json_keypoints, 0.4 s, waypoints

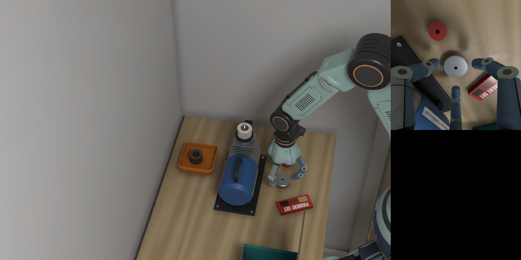R 282 -203 40, -1 0 -100, -22 98 0, 63, tips 0 -39 147, 34 20 146, -34 20 146. Camera 665 1020 1567, -7 -69 -72, -99 15 -4
{"arm": {"points": [283.0, -203.4, 160.2, 291.4, -243.5, 40.1, 273.3, -162.8, 40.4], "thumb": [0.0, -39.5, 146.7], "index": [33.9, 19.6, 146.3], "middle": [-34.1, 19.9, 146.3]}}

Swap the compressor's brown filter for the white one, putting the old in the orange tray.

{"arm": {"points": [283.0, -202.6, 136.6, 291.6, -242.9, 16.6, 273.5, -162.0, 16.7], "thumb": [0.0, -39.6, 146.6], "index": [34.0, 19.6, 146.3], "middle": [-34.2, 19.9, 146.3]}}
